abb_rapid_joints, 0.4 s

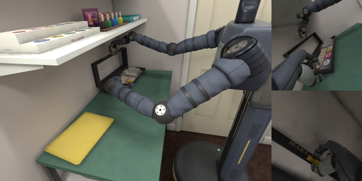R joints 68 11 -18 46 14 -48 9, 855 -253 705, 44 -1 -90, 90 -3 44, 25, tips 15 27 125, 24 67 126, 6 67 125, -10 40 66, -21 39 59. L joints 50 24 -43 66 100 -52 -61, 662 56 560, 19 -46 -87, -33 80 -50, 30, tips 15 -24 124, 23 -69 126, 6 -69 125, -10 -40 66, -21 -39 60. Torso joints 686. Base. Camera 242 798 1021, 33 -80 -50, -94 -35 -6
T_ROB_R: MoveAbsJ [67.7,11.2,-18.4,45.9,14.3,-47.9,9.2], vmax, fine, tool0;
T_ROB_R: g_MoveTo 25.3;
T_ROB_R: Set_thumb [15.1,26.9,124.5];
T_ROB_R: Set_index [23.6,67.1,125.6];
T_ROB_R: Set_middle [6.1,67.3,125.3];
T_ROB_R: Set_ring [-9.9,40.2,66.0];
T_ROB_R: Set_little [-21.4,38.6,59.5];
T_ROB_L: MoveAbsJ [49.7,23.9,-42.7,65.6,99.7,-51.6,-61.3], vmax, fine, tool0;
T_ROB_L: g_MoveTo 29.9;
T_ROB_L: Set_thumb [14.7,-24.2,124.2];
T_ROB_L: Set_index [23.5,-68.9,125.6];
T_ROB_L: Set_middle [6.1,-69.3,125.1];
T_ROB_L: Set_ring [-10.0,-40.3,66.0];
T_ROB_L: Set_little [-21.3,-39.3,59.5];
Set_torso [685.8];
Set_base [0.0,0.0,0.0];

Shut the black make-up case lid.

T_ROB_R: MoveAbsJ [68.3,10.9,-18.6,44.4,14.4,-48.2,8.8], vmax, fine, tool0;
T_ROB_R: g_MoveTo 25.7;
T_ROB_R: Set_thumb [15.0,26.5,124.7];
T_ROB_R: Set_index [23.6,67.0,125.6];
T_ROB_R: Set_middle [6.0,67.6,125.4];
T_ROB_R: Set_ring [-10.0,40.5,65.8];
T_ROB_R: Set_little [-21.2,38.6,59.5];
T_ROB_L: MoveAbsJ [49.7,23.8,-42.7,65.6,99.8,-51.6,-61.3], vmax, fine, tool0;
T_ROB_L: g_MoveTo 30.3;
T_ROB_L: Set_thumb [14.5,-24.1,124.2];
T_ROB_L: Set_index [23.6,-68.7,125.5];
T_ROB_L: Set_middle [6.2,-69.2,125.1];
T_ROB_L: Set_ring [-10.0,-40.3,66.4];
T_ROB_L: Set_little [-21.5,-38.5,59.3];
Set_base [-0.2,0.0,0.0];
